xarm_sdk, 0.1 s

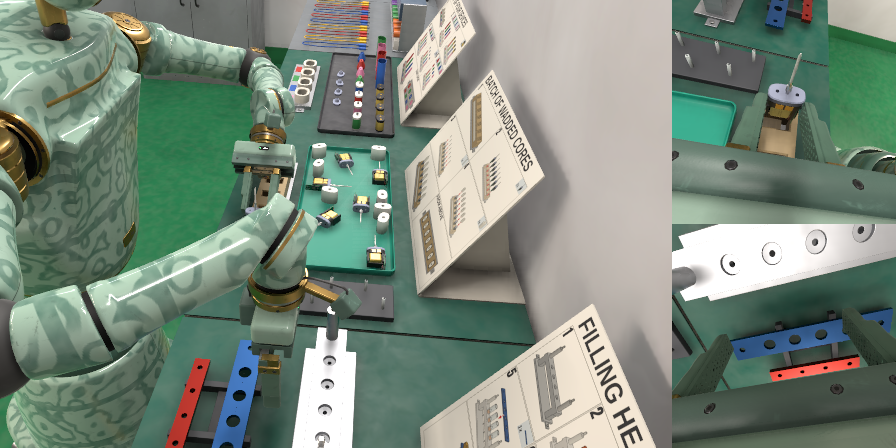R 508 -355 100, 0 0 -100, 0 -100 0, 110. L 419 -22 103, 0 -85 -53, -100 1 0, 34. Base. Camera 581 -816 678, -2 80 -60, 100 6 5
right.set_servo_cartesian([507.6, -355.2, 100.1, 180.0, 0.0, -0.1])
right.set_gripper_position(850)
left.set_servo_cartesian([419.2, -21.6, 103.3, -179.6, -58.1, -90.7])
left.set_gripper_position(262)
base.move(0.0, 0.0, 0.0)

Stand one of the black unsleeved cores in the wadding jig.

right.set_servo_cartesian([507.6, -355.2, 100.0, 180.0, 0.0, 0.0])
left.set_servo_cartesian([419.2, -20.4, 86.5, -177.4, -58.0, -92.5])
left.set_gripper_position(218)
